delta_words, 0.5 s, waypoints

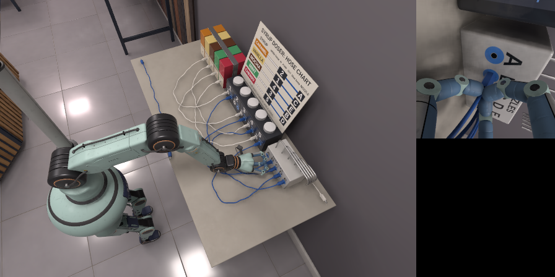R 270 1034 451, 94 33 12, 35 -89 -29, 3, tips 0 -12 132, 3 2 128, -10 6 132. Base. Camera 1086, 0 87 49, 100 1 0

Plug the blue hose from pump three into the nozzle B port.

R left 1 near 1 tipaway 0 close 2t500502498i501500502m504498497 B499500500
